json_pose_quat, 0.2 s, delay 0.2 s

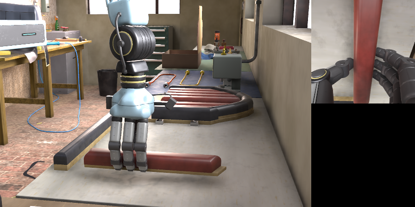R 594 -6 50, 1 -3 -100, 23 -97 3, 40, tips 0 -31 174, 30 32 178, 0 32 178, -30 32 177. Camera 1007 -845 394, -38 90 -22, 92 39 0
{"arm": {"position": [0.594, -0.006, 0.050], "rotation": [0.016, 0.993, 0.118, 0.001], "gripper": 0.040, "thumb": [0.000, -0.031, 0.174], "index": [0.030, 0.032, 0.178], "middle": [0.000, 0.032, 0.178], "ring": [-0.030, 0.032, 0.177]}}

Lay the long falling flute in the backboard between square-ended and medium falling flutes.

{"arm": {"position": [0.575, 0.047, 0.110], "gripper": 0.025, "thumb": [0.000, -0.004, 0.164], "index": [0.030, 0.015, 0.173], "middle": [0.000, 0.014, 0.173], "ring": [-0.030, 0.015, 0.173]}}
